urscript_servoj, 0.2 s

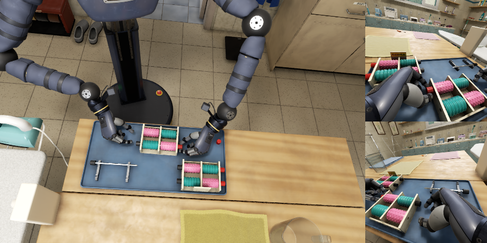R joints 15 43 -60 112 -12 -42 119, 470 -84 37, 26 66 -71, 93 -36 1, 15, tips 15 25 125, 15 68 126, 6 43 74, -10 40 66, -21 39 60. L joints 77 33 -129 70 31 23 107, 567 100 34, -25 -66 -70, -93 35 0, 6, tips 15 -32 124, 15 -62 126, 6 -43 74, -10 -41 66, -22 -39 59. Torso joints 826. Camera 856 -84 937, -39 22 -89, 31 95 10
servoj([0.2703, 0.7473, -1.0445, 1.9479, -0.2122, -0.7390, 2.0775]) # right
rq_move(214) # right
set_thumb([0.015, 0.025, 0.125]) # right
set_index([0.015, 0.068, 0.126]) # right
set_middle([0.006, 0.043, 0.074]) # right
set_ring([-0.010, 0.040, 0.066]) # right
set_little([-0.021, 0.039, 0.060]) # right
servoj([1.3365, 0.5762, -2.2566, 1.2180, 0.5424, 0.4073, 1.8595]) # left
rq_move(238) # left
set_thumb([0.015, -0.032, 0.124]) # left
set_index([0.015, -0.062, 0.126]) # left
set_middle([0.006, -0.043, 0.074]) # left
set_ring([-0.010, -0.041, 0.066]) # left
set_little([-0.022, -0.039, 0.059]) # left
set_torso([0.826])

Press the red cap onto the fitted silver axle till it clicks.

set_middle([0.006, 0.043, 0.075]) # right
servoj([1.3375, 0.5768, -2.2616, 1.2092, 0.5399, 0.4182, 1.8641]) # left
rq_move(245) # left
set_index([0.015, -0.060, 0.126]) # left
set_middle([0.007, -0.044, 0.074]) # left
set_ring([-0.010, -0.041, 0.065]) # left
set_little([-0.021, -0.039, 0.059]) # left
